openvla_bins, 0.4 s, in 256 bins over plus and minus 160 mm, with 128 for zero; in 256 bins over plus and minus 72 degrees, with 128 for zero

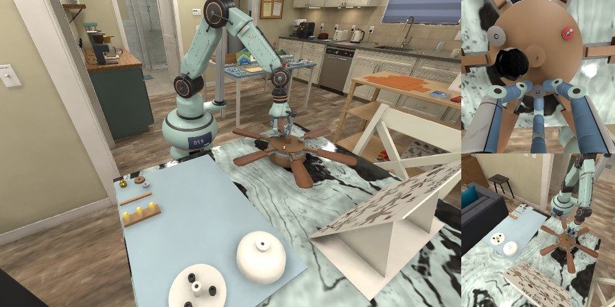R 228 -93 963, 9 89 46, -99 5 10, 21, tips 0 -19 147, 16 8 146, -15 10 145. Base. Camera 574, 0 -82 -57

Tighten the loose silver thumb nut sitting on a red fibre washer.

128 127 127 127 126 126 37 128 121 130 137 129 131 124 135 131 128 128 128
